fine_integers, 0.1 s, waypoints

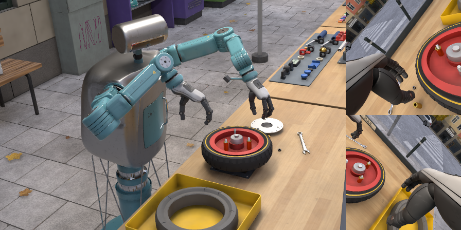R 447 -262 273, -1 0 -100, 100 0 -1, 75, tips 15 2 124, 21 92 125, 4 92 125. L 596 42 162, 0 -1 -100, -90 44 0, 34, tips 15 -22 124, 22 -71 125, 4 -72 125. Base. Camera 1018 -1639 1020, -39 81 -44, 92 39 -8
44682,-26248,27272,-22192,-22180,64,7493,1521,164,12415,2110,9150,12549,410,9162,12500,59579,4219,16241,16688,-26607,92,3431,1495,-2213,12422,2162,-7126,12533,359,-7162,12523,0,0,0

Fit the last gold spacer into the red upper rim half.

44707,-26257,27240,-22194,-22178,80,7470,1507,198,12417,2106,9228,12565,413,9181,12502,61460,8121,14013,17364,-26160,-23,3431,1507,-2185,12424,2159,-7133,12531,362,-7169,12519,21,-7,1
